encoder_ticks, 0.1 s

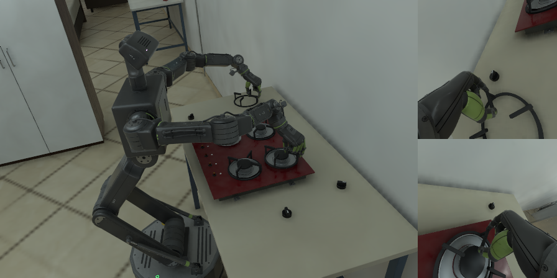R joints 97 16 -108 73 65 -76 94, 624 -104 101, -4 3 -100, 86 -52 -4, 26, tips 14 18 124, 14 74 125, 6 45 63, -10 43 56, -22 42 51. L joints 81 69 -95 54 128 -53 -60, 526 540 48, 0 0 -100, -87 50 0, 26, tips 15 -17 124, 14 -73 125, 6 -44 65, -10 -41 58, -21 -41 53. Torso joints 396. Base. Camera 374 -1249 983, -7 83 -56, 99 0 -11
3147,2236,824,2879,2791,1179,3118,26,14,18,124,14,74,125,6,45,63,-10,43,56,-22,42,51,2965,2833,963,2662,3507,1443,1364,26,15,-17,124,14,-73,125,6,-44,65,-10,-41,58,-21,-41,53,396,0,0,2048

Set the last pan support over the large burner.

3144,2237,825,2878,2791,1181,3116,11,16,45,117,19,48,118,6,44,63,-11,42,56,-21,42,51,2974,2840,962,2675,3498,1440,1376,11,17,-43,118,18,-46,117,6,-45,63,-11,-42,57,-21,-42,51,397,0,0,2048
